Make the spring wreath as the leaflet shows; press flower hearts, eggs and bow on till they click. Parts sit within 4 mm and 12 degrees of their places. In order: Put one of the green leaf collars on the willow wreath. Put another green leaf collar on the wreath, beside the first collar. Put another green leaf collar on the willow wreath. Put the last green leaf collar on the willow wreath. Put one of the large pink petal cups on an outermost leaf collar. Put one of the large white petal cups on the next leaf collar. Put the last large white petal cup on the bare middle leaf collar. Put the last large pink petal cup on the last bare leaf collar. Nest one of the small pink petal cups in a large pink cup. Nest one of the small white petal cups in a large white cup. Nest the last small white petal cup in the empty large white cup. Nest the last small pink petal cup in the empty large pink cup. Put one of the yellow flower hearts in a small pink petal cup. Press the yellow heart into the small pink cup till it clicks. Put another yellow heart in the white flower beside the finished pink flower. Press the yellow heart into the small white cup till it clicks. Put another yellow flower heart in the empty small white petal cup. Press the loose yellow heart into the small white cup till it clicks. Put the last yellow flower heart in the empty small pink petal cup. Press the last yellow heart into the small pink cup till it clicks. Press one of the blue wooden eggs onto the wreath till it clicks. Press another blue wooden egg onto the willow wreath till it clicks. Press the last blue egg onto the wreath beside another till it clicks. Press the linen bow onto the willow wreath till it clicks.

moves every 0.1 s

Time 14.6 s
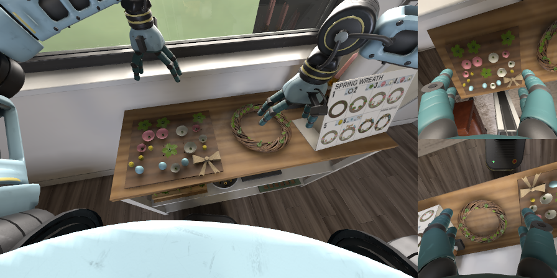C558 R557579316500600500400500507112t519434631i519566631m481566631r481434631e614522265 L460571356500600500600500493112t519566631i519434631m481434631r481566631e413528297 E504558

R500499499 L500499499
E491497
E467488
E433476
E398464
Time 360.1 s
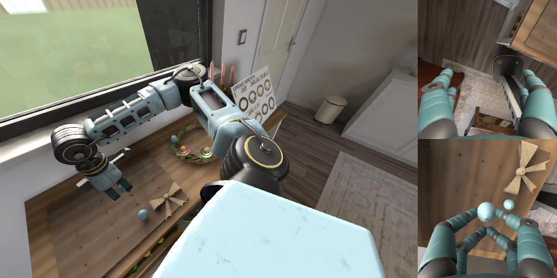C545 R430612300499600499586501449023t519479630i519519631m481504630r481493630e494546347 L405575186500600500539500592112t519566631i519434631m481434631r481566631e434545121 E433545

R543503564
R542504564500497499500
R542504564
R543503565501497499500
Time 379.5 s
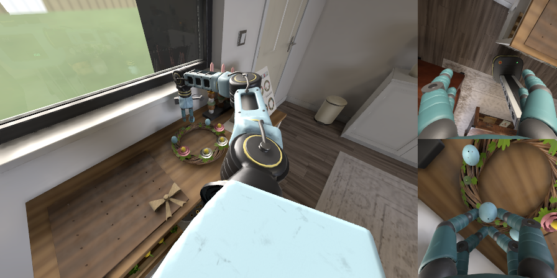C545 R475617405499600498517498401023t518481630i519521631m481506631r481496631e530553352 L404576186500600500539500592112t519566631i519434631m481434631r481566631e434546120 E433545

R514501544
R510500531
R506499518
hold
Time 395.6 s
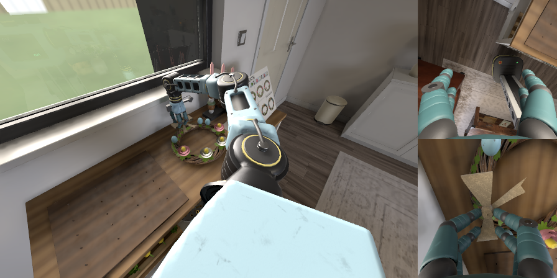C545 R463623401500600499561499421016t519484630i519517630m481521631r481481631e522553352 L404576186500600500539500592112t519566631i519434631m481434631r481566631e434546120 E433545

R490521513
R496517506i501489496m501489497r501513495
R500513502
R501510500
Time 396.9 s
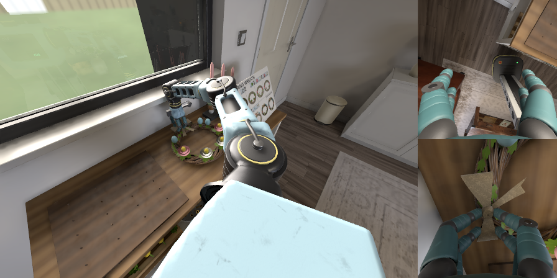C545 R461632403500600500561500421015t519485630i519516630m481520631r481482630e514556352 L405576186500600500539500592112t519566631i519434631m481434631r481566631e434546120 E433545

R501509499i501465479m501464480r501536478
R501509499i501465479m501464480r501536478
R501510499i501466479m501464480r501536478
R501510499i501466479m501465480r501536478
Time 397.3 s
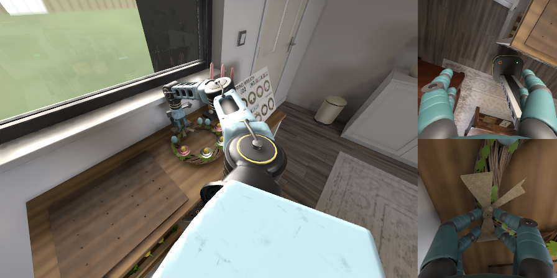C545 R461633404500600500561500421014t518485630i519516630m481520631r481481630e513557353 L404576186500600500539500592112t519566631i519434631m481434631r481566631e434546121 E433545

R501508499
R500503499m500464479r500536479
R500498499
R500495500
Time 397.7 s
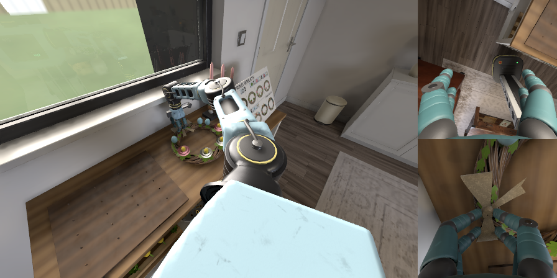C545 R461633404501600500561500421014t518485630i519516630m481520630r481481630e513557352 L404576186500600500539500592112t519566631i519434631m481434631r481566631e434546121 E433545

R500493499
hold
R501494498
hold
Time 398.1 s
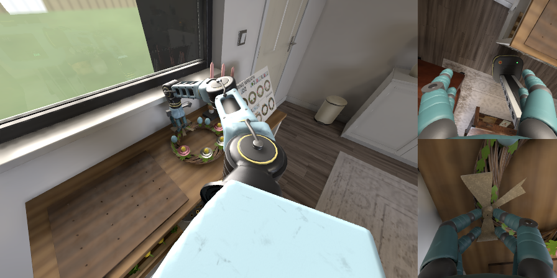C545 R461631403500600500561500421014t518485630i519516630m481520630r481481630e514557352 L405576186500600500539500592112t519566631i519434631m481434631r481566631e434546120 E433545

hold
hold
R501501499t500518492i500473486m500472486r500528486
R501502499t500506498i500490497m500490497r500510497
R501502499t500499500i500501500m500501500r500499500
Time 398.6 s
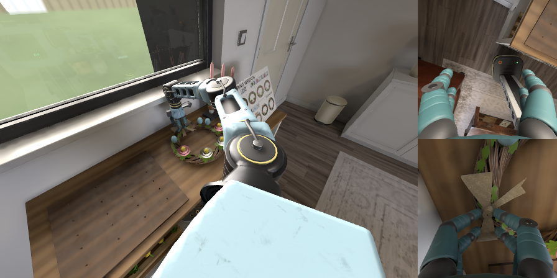C545 R461632403500600500561500421016t518484630i519516630m481520631r481480631e514557352 L405576186500600500539500592112t519566631i519434631m481434631r481566631e434546120 E433545

Rt500497500i500503500m500503500r500497500
R501498498t500496500i500505500m500505500r500496500
R501495498t500481500i500519500m500517500r500483500
R501486499t500478500i500519501m500517500r500481500
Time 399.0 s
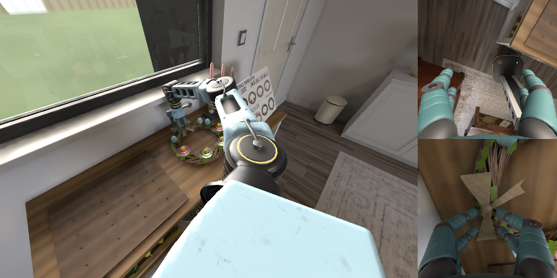C545 R461632403500600500561500421038t518472631i519526631m481530631r481471631e514557352 L405576186500600500539500592112t519566631i519434631m481434631r481566631e434546120 E433545

R500473499t500484500m500512500r500487500
R500455500t500494500
R501439498
R502429497e509476499
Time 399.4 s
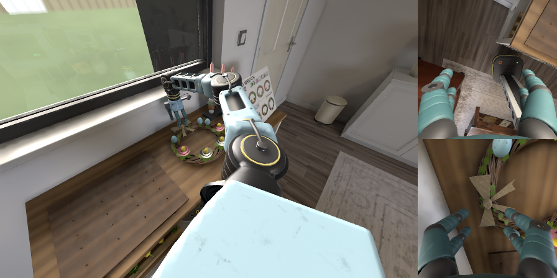C545 R461618403500600500561500421059t518462631i519537631m481538631r481462631e517553352 L405576186500600500539500592112t519566631i519434631m481434631r481566631e434546120 E433545

R505427491i500501500e512478500
R513443475
R521463458
R527481448
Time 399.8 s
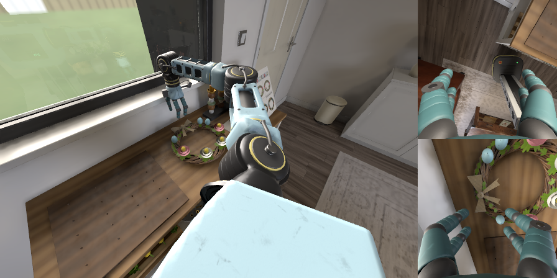C545 R465601396500600501561501421060t518462631i519538631m481538631r481462631e526548352 L405576186500600500539500592112t519566631i519434631m481434631r481566631e434546120 E433545

R528492447
R523497456
R516499467
R509500480
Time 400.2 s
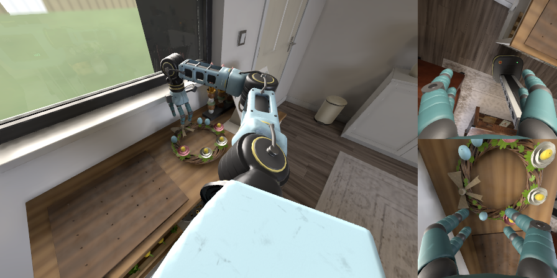C545 R471600383500600501561501421060t518462631i519538631m481538631r481462631e539552350 L404576186500600500539500592112t519566631i519434631m481434631r481566631e434546120 E433545

R505500489
hold
hold
hold
hold
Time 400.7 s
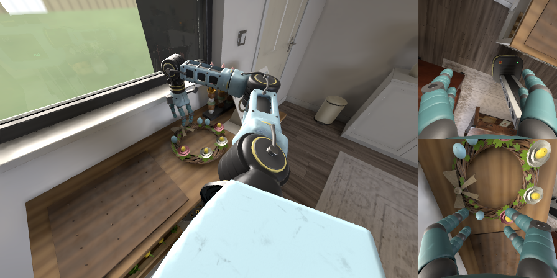C545 R472600381500600500561500421060t518462631i519538631m481538631r481462631e541553349 L404576186500600500539500592112t519566631i519434631m481434631r481566631e434546120 E433545

R507499502500507500500t500505500i500495500m500495500r500505500
R515500505500514500500
R522500508500520500500t500505500i500495500m500495500r500505500
R526500510500523500500t500505500i500495500m500495500r500505500
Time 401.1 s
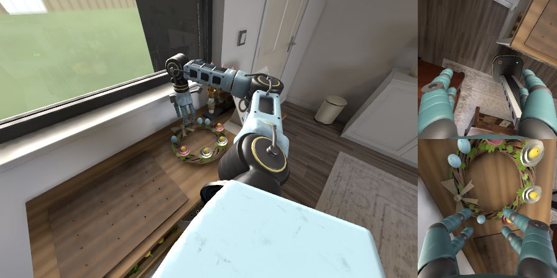C545 R476600383500600500549500413050t518467631i519533631m481533631r481466631e544554349 L404576186500600500539500592112t519566631i519434631m481434631r481566631e434546120 E433545

R527500511500524500500t500505500i500495500m500495500r500505500
R527501511500525500500t500506499i500490498m500490498r500510498
R527501511500525500500t500502500i500498500m500498500r500503500
R527502510500525500500t500509498i500486497m500486497r500514497
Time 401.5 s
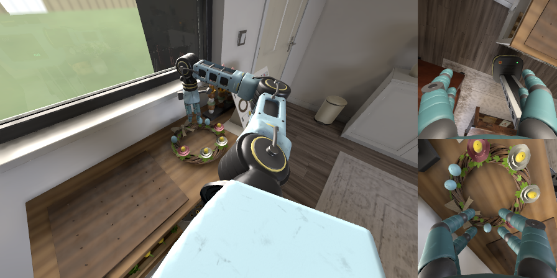C545 R484600387500600500524500403038t518472630i519527630m481527630r481473630e548556347 L404576186500600500539500592112t519566631i519434631m481434631r481566631e434546120 E433545

R527503510500525500500t500499501i500503501m500502501r500498501
R527504510500525500500e512509493
R527504511500525499500i500507501
R527505511500525499500
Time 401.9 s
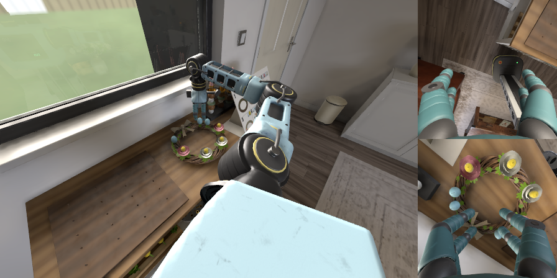C545 R493602390500600500497500400040t518472631i519528631m481528631r481472631e553558345 L404576186500600500539500592112t519566631i519434631m481434631r481566631e434546120 E433545

R526507510500525499500
R525509510501525500500m500501500
R525511509501525500500
R524512509500526500500
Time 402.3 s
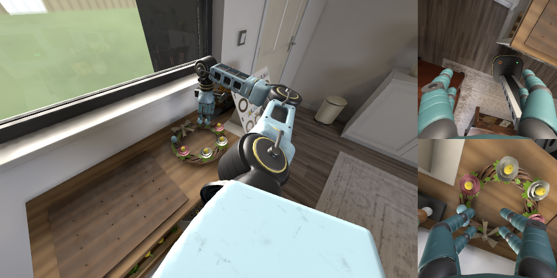C545 R501605394500600500470500405041t518471631i519529631m481529631r481471631e556560342 L404576186500600500539500592112t519566631i519434631m481434631r481566631e434546120 E433545

R524514509500525500500
R523514509500525500500
R523515509501525500500e507506495
R523515509500525500500e506508495
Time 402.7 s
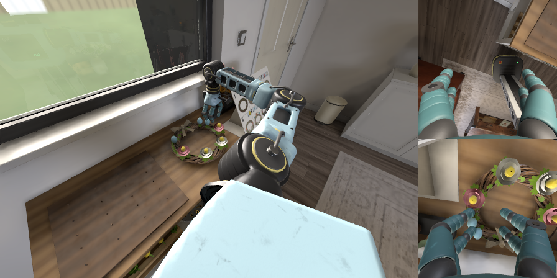C545 R507609396500600500447500415041t518471631i519529631m481529631r481471631e559561341 L404576186500600500539500592112t519566631i519434631m481434631r481566631e434546120 E433545

R523516509500525500500
R522515508500524500500
R521514507501520499500
R517512506501515499500
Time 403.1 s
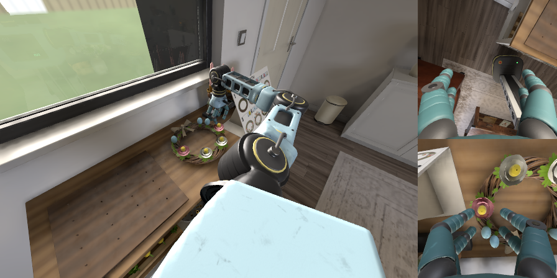C545 R514614400500600500425500433041t518471631i519529631m481529631r481471631e560563339 L404576186500600500539500592112t519566631i519434631m481434631r481566631e434546120 E433545

R512508504
R507504501500504500500
hold
hold
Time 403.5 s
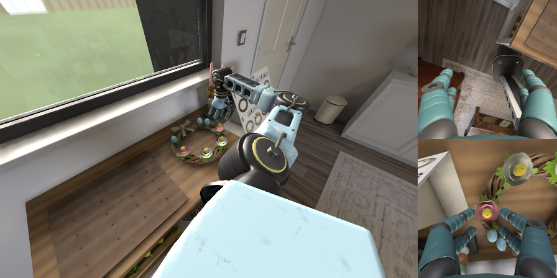C545 R517616401500600500422500437041t518471631i519529631m481529631r481471631e561563339 L404576186500600500539500592112t519566631i519434631m481434631r481566631e434546120 E433545

hold
R500506500
R500514501
R500522501
R500524500
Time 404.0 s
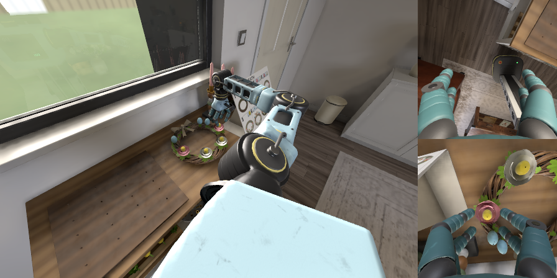C545 R516620401500600500422500437041t518471631i519529631m481529631r481471631e561563339 L404576186500600500539500592112t519566631i519434631m481434631r481566631e434546120 E433545

R500521499
R500516499
hold
hold
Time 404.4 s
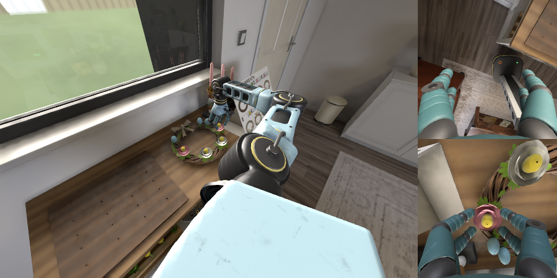C545 R516626401500600500422500437041t518471631i519529631m481529631r481471631e560562339 L404576186500600500539500592112t519566631i519434631m481434631r481566631e434546120 E433545

hold
hold
Rt500505500i500495500m500495500r500505500
hold
Rt500506500m500495500r500506500
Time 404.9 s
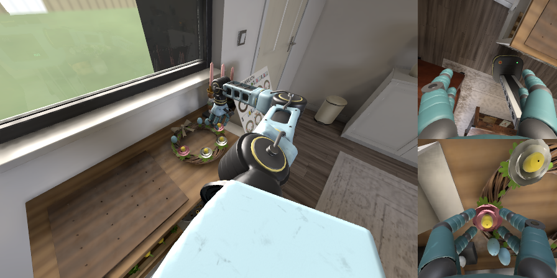C545 R516626401500600500422500437035t518475631i519526631m481526631r481474631e560562339 L404576186500600500539500592112t519566631i519434631m481434631r481566631e434546120 E433545

Rt500506500i500495500m500495500r500506500
Rt500506500i500495500m500495500r500506500
Rt500506500m500495500r500506500
Rt500506500i500495500m500495500r500506500
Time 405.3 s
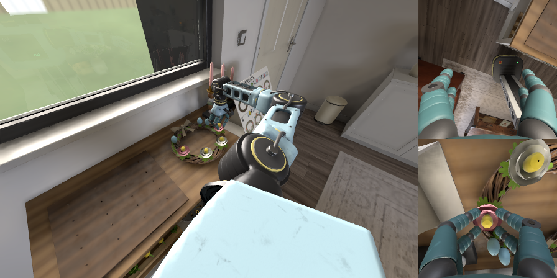C545 R516626401500600500422500437023t518481631i519521631m481520631r481481631e560562339 L404576186500600500539500592112t519566631i519434631m481434631r481566631e434546120 E433545

Rt500501500i500496500m500495500r500506500
Ri500496500m500495500r500500499
Ri500495500m500495500
Ri500501500m500495500
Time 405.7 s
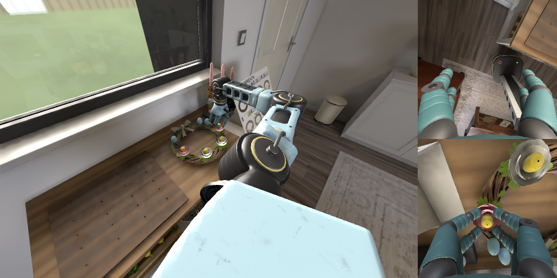C545 R516626401500600500422500437018t518482631i519517631m481516631r481482631e560562339 L404576186500600500539500592112t519566631i519434631m481434631r481566631e434546120 E433545

R501500499i500501500m500495500
Rm500494500
Rm500494499r500499500
Rm500493499
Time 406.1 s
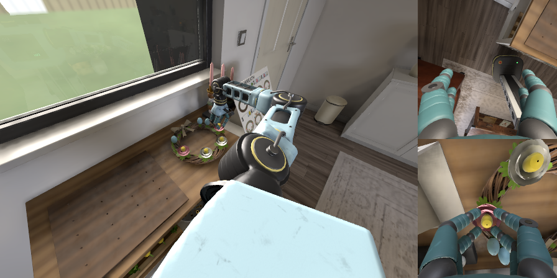C545 R516626401500600500422500437020t518482632i519518631m481513632r481481631e560562339 L404576186500600500539500592112t519566631i519434631m481434631r481566631e434546120 E433545

Rm500493499
Rm500493499
Rm500492499
Rt500504499i500496499m500493497r500503499
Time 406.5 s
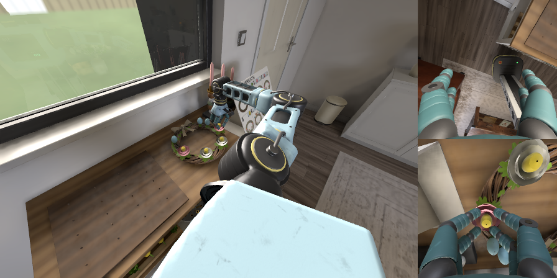C545 R516626401500600500422500437020t518482632i519518631m481511633r481481631e561563339 L404576186500600500539500592112t519566631i519434631m481434631r481566631e434546121 E433545

Rt500508497i500491497m500488494r500509497
Rt500511496i500486495m500484492r500513496
hold
hold
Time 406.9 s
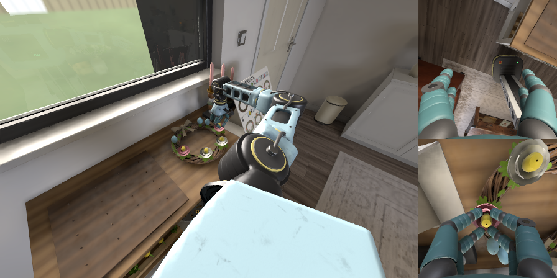C545 R516626401500600500422500437011t519485630i519512629m481507631r481487629e560562339 L404576186500600500539500592112t519566631i519434631m481434631r481566631e434546120 E433545

hold
hold
hold
hold
R502500499t499507497i500493497m500491495r500504498
